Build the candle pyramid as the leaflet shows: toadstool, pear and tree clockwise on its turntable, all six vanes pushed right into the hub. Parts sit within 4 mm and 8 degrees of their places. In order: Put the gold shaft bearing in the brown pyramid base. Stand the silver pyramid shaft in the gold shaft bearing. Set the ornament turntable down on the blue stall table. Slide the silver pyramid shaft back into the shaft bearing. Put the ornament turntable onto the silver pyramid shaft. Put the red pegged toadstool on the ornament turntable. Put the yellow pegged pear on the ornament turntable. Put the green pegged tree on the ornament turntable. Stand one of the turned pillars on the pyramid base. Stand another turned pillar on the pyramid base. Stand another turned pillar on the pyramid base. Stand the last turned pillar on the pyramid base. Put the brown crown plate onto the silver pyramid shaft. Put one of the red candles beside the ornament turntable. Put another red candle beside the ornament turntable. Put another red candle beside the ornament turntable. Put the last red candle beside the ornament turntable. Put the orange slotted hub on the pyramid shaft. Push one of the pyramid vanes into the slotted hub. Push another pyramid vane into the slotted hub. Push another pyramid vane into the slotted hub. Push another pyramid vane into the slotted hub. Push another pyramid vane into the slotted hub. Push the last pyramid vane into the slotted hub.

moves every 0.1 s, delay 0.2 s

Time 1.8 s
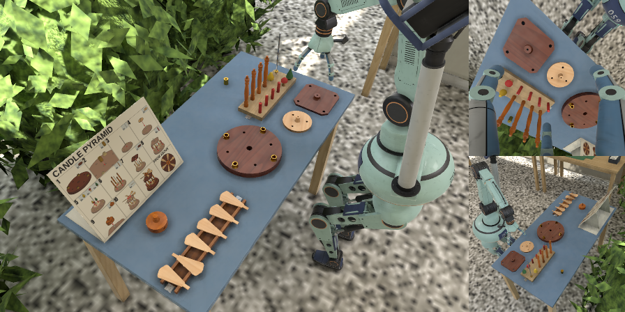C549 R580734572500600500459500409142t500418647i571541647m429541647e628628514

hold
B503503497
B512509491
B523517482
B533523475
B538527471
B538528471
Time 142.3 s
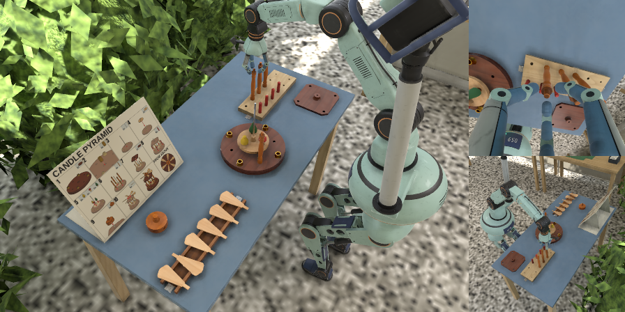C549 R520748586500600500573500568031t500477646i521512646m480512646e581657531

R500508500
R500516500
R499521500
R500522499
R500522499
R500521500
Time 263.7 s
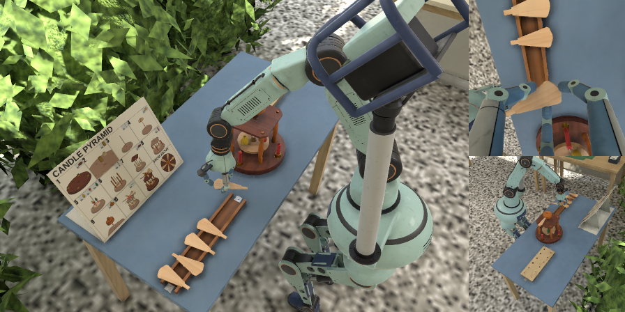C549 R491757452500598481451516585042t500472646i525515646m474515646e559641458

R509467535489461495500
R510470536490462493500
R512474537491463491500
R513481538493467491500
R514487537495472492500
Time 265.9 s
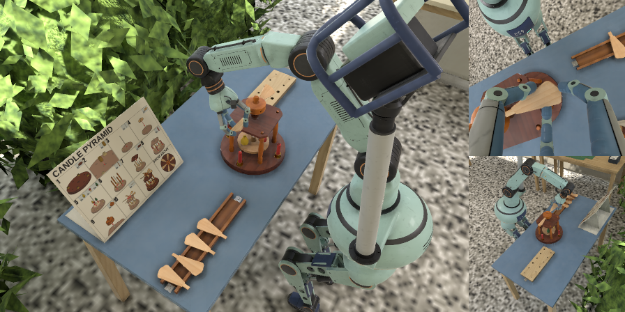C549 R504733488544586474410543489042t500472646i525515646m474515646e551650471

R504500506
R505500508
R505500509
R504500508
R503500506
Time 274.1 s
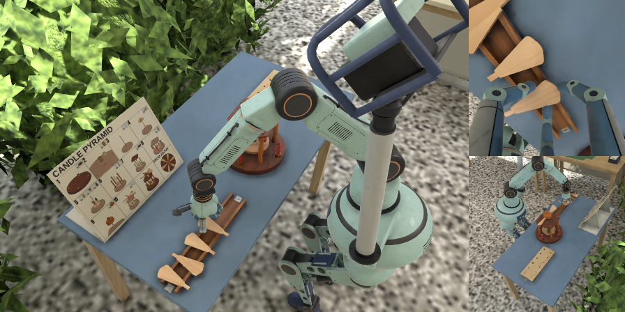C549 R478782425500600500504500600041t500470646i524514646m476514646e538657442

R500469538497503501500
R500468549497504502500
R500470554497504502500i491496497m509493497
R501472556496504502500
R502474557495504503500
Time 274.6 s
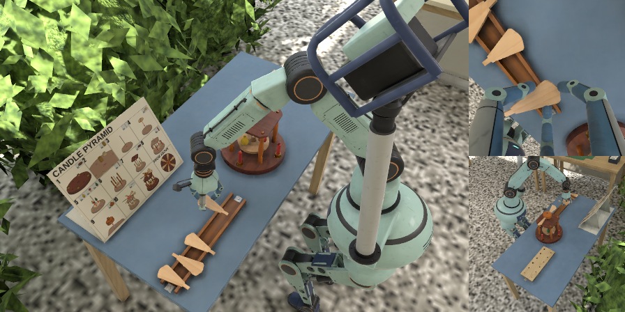C549 R477767443497600495508505600041t500470646i524514646m476514646e547648453

R503475559495505503500
R504476559496505503500
R505478559496506504500
R507479559495506504500
R509480559495506504500
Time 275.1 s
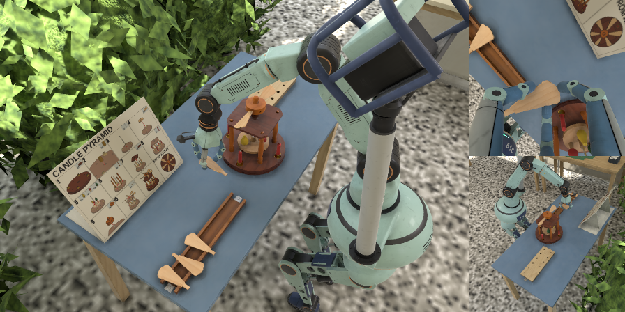C549 R478753475490599487516515598042t500470646i524514646m475514646e556644465

R509481560495506504500
R511483559495506505500
R513484558495507505500
R516484560495507505500i492494497m510493496
R518486559495507506500
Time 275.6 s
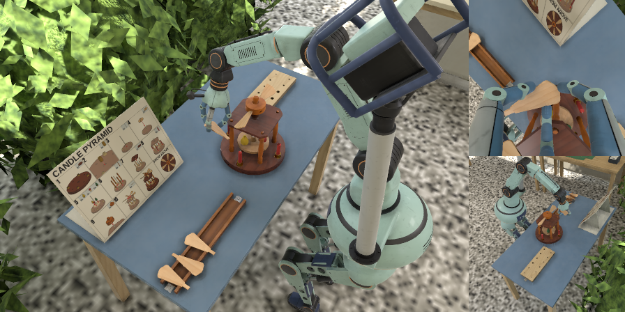C549 R482742507480595478525527593042t500470646i524514646m475514646e560646478

R521488558495508507500
R525489556495508507500
R528493548495508507500
R530497539495508506500
R526500520496505505500
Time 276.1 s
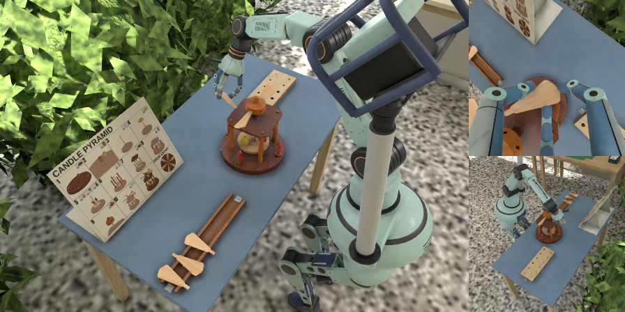C549 R492735538465589472534540585041t500470646i524514646m475514646e565651492

R519503503498503503500
R511502495
R505501494
hold
hold
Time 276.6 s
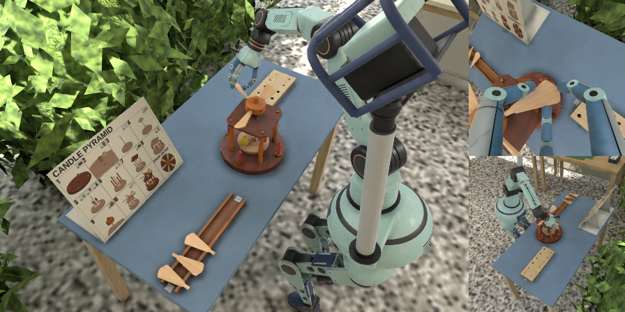C549 R502735545457586471537546580041t500470646i524514646m475514646e570649493

hold
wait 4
R502498499501500500500
R503497497502500500500
R503498496
R503499495
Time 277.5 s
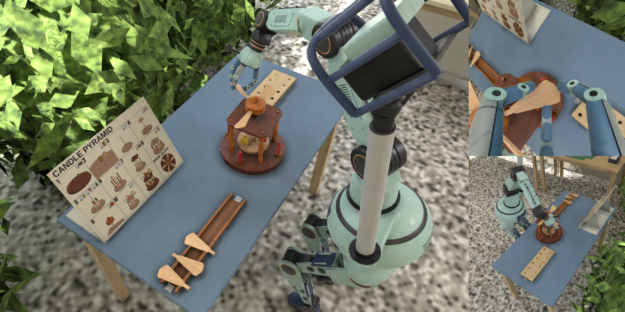C549 R503735544458586471537545581041t500470646i524514646m475514646e571648492

R504500494
R505500492
R505500491
R505500491
R503500494
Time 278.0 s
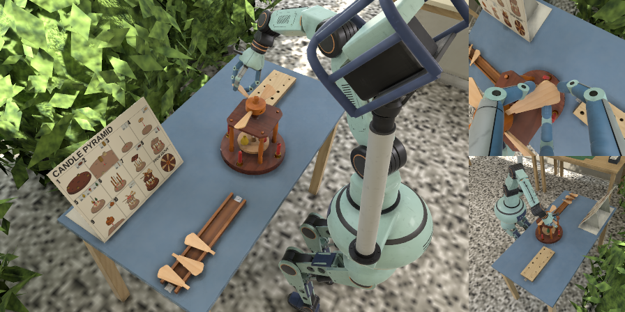C549 R505734541458586472537545581041t500470646i524514646m475514646e572645489

hold
hold
hold
hold
hold
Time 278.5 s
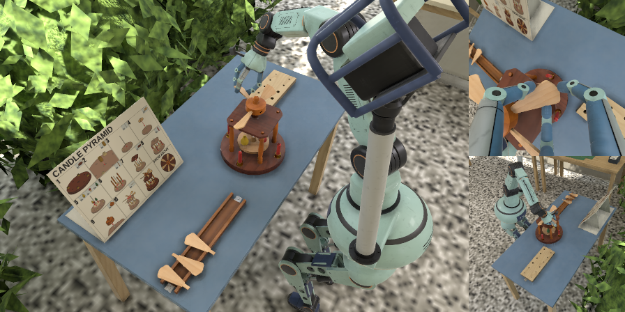C549 R506735539458586472537545581042t500470646i524514646m475514646e573645488

Rt500504499i496498499m505496498
Rt500501500i499500500m501500500
Rt500498500i502501500m498501500
Rt500496500i504502500m496502500
Rt500489500i510506500m490505500
Ri510506500m491505500
Rt500494500i507504500
hold
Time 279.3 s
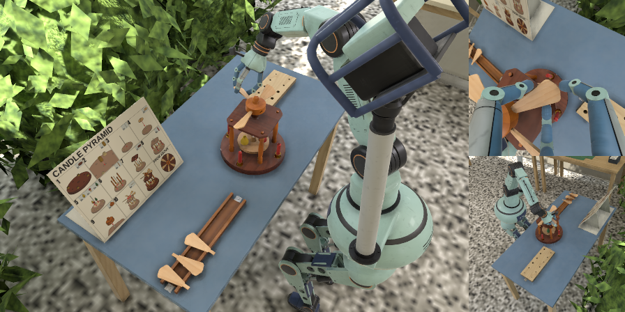C549 R506735539458586472537545581057t500462646i531518646m469518647e573645488

hold
hold
R504490502
R506479501
R503466494501499499500
R498458482501498498500
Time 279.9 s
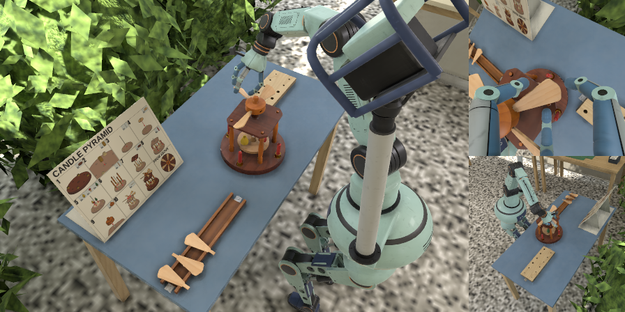C549 R507732539458586472537545581066t500459646i535520646m464520647e574643487

R490464465502497497500
R484478450503496496500
R481493443503494495500
R480504441503494494500
R479512443503494495500
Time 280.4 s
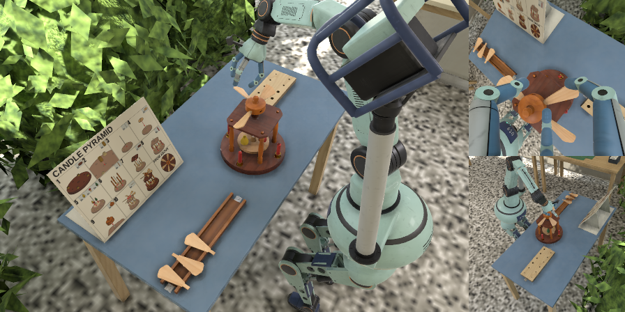C549 R503716522464589474535539585066t500459646i535520646m464520647e578635471

R479516444504494495500
R480520444504494495500
R481522445503495495500
R480524445504495496500
R480525447504494496500
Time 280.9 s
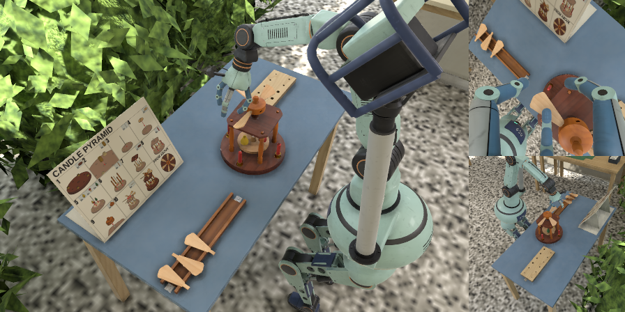C549 R494723494475594477529530591066t500459646i535520646m464520647e578633463

R481527446504494496500
R481529447504495496500
R482530448504495496500
R482531448504494496500
R482531450504494497500
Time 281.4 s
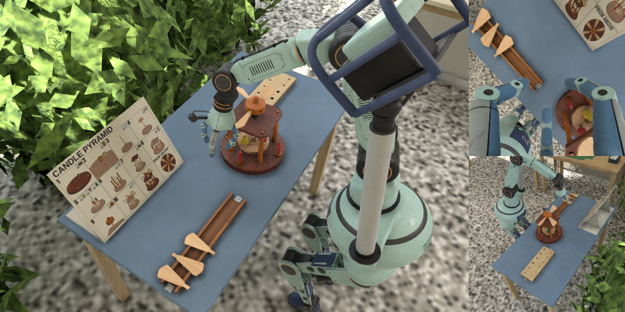C549 R484739461486598484521518596066t500459646i535520646m464520647e566636457

R482532450504495497500
R483534450504495497500
R483536450504495497500
R483537452504495497500
R484538455504495497500
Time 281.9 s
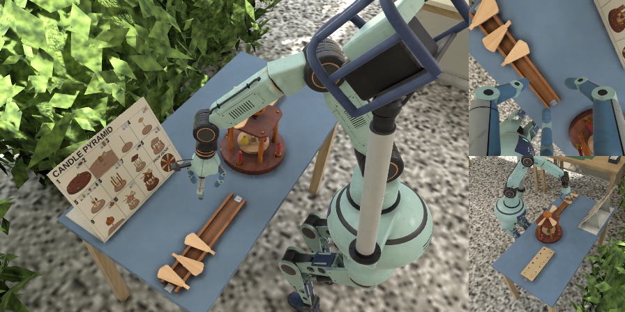C549 R476757433494600492512508599066t500459646i535520646m464520647e548647447

R487539460504495498500
R490537468503496499500
R493529479501498499500
R496521489
R499513497500500500500
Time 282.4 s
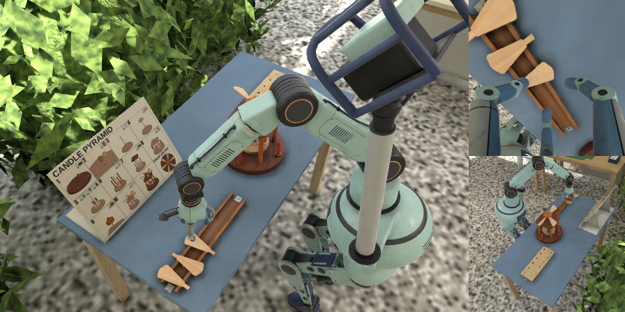C549 R469777412500600500504500600066t500459646i535520646m464520647e534662435

R500507500
R500503500
hold
hold
hold
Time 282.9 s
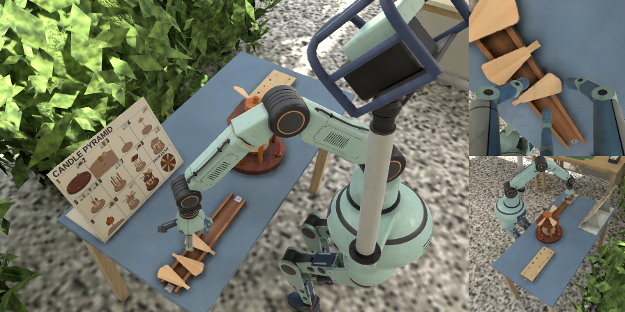C549 R469782410500600500504500600066t500459646i535520646m464520647e532665434

hold
R500508500
R500516500
R500516500
R500511500
hold
R500501500
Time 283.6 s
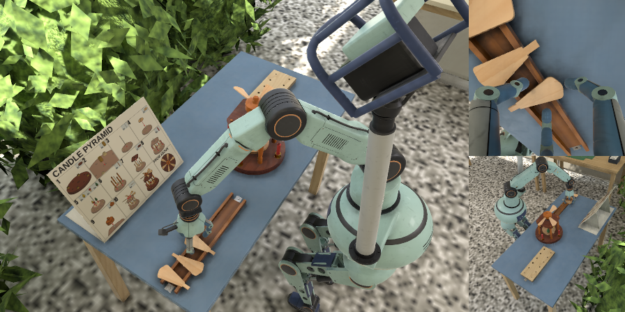C549 R469788410500600500504500600066t500459646i535520646m464520647e530668433

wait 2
Rt500505500i496498500m505498500
hold
Rt500505500i496498500
Rt500505500i496498500m504497500
Rt500505500i496498500m504497500
